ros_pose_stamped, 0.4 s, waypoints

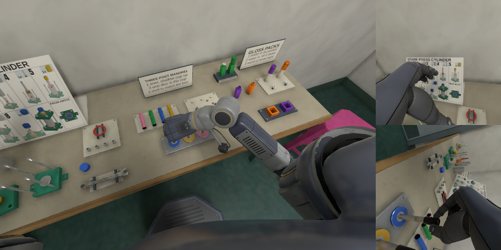R 390 -33 119, 58 17 -80, -27 96 1, 4, tips 15 32 125, 16 58 127, 7 44 65, -10 42 57, -22 41 52. L 365 323 407, 45 -25 -86, -76 -61 -22, 96, tips 15 12 123, 21 -106 124, 4 -106 125, -13 -107 122, -28 -104 102. Base. Head -14 59. Camera 98 -16 636, 50 -13 -86, -25 -97 0
right_pose: {position: {x: 0.3897, y: -0.0328, z: 0.1191}, orientation: {x: -0.128, y: 0.939, z: 0.047, w: 0.314}}
right_gripper: {position: 0.0040}
right_thumb: {thumb_x: 0.0149, thumb_y: 0.0321, thumb_z: 0.1246}
right_index: {index_x: 0.0156, index_y: 0.0580, index_z: 0.1265}
right_middle: {middle_x: 0.0067, middle_y: 0.0443, middle_z: 0.0650}
right_ring: {ring_x: -0.0104, ring_y: 0.0416, ring_z: 0.0574}
right_little: {little_x: -0.0218, little_y: 0.0413, little_z: 0.0521}
left_pose: {position: {x: 0.3654, y: 0.3229, z: 0.4065}, orientation: {x: 0.855, y: -0.444, z: 0.267, w: 0.009}}
left_gripper: {position: 0.0960}
left_thumb: {thumb_x: 0.0150, thumb_y: 0.0120, thumb_z: 0.1231}
left_index: {index_x: 0.0211, index_y: -0.1056, index_z: 0.1242}
left_middle: {middle_x: 0.0040, middle_y: -0.1062, middle_z: 0.1253}
left_ring: {ring_x: -0.0126, ring_y: -0.1069, ring_z: 0.1215}
left_little: {little_x: -0.0282, little_y: -0.1044, little_z: 0.1022}
base: {forward: 0.0000, left: 0.0000, turn_left: 0.000}
head: {pan: -0.253, tilt: 1.027}

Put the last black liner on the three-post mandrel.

right_pose: {position: {x: 0.3893, y: -0.0329, z: 0.1024}, orientation: {x: -0.128, y: 0.939, z: 0.048, w: 0.314}}
right_gripper: {position: 0.0000}
right_thumb: {thumb_x: 0.0149, thumb_y: 0.0341, thumb_z: 0.1235}
right_index: {index_x: 0.0156, index_y: 0.0560, index_z: 0.1255}
right_middle: {middle_x: 0.0066, middle_y: 0.0442, middle_z: 0.0648}
right_ring: {ring_x: -0.0106, ring_y: 0.0418, ring_z: 0.0573}
right_little: {little_x: -0.0214, little_y: 0.0413, little_z: 0.0520}
left_pose: {position: {x: 0.3652, y: 0.3228, z: 0.4066}, orientation: {x: 0.855, y: -0.444, z: 0.267, w: 0.009}}
base: {forward: -0.0001, left: -0.0001, turn_left: 0.000}
head: {pan: -0.251, tilt: 1.026}
